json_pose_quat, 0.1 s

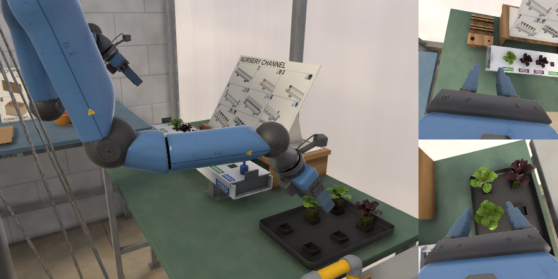R 610 -339 919, 63 -1 -78, -2 -100 0, 75. L 415 395 1124, 64 -6 -77, -9 -100 1, 38. Base. Camera 45 -847 1321, 45 83 -33, 87 -48 -2
{"right": {"position": [0.610, -0.339, 0.919], "rotation": [0.005, 0.943, -0.009, 0.332], "gripper": 0.075}, "left": {"position": [0.415, 0.395, 1.124], "rotation": [0.019, 0.940, -0.042, 0.339], "gripper": 0.038}, "base": [0.000, 0.000, 0.000]}

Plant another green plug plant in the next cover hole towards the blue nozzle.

{"right": {"position": [0.610, -0.339, 0.912]}, "left": {"position": [0.414, 0.395, 1.124]}}
